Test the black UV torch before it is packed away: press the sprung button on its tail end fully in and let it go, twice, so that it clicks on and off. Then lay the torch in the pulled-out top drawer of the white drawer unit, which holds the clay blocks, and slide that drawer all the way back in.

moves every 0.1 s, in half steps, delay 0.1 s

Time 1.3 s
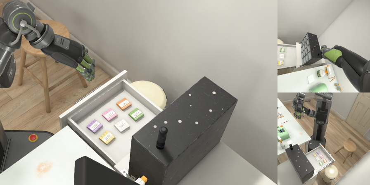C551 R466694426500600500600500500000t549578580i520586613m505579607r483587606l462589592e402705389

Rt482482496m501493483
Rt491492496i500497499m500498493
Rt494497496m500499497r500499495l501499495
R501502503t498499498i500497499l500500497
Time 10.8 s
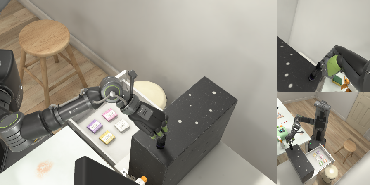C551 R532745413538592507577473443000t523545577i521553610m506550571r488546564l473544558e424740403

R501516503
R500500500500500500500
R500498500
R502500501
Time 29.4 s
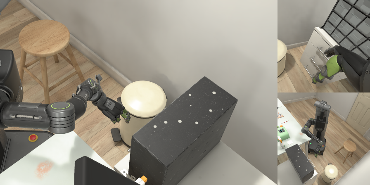C551 R498845495512598513591495458084t516497613i525600609m507602614r488546564l474543558e451764433

hold
hold
hold
hold
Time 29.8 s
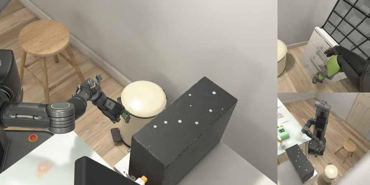C551 R498845495511599513591495458084t516497613i525600609m507602614r488546564l474543558e451763433

hold
hold
hold
hold
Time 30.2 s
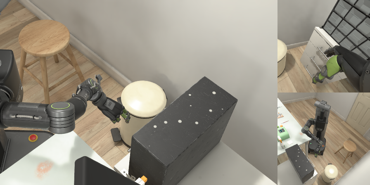C551 R498845495511599513591495458084t516497613i525600609m507602614r488546564l474543558e451763433

done
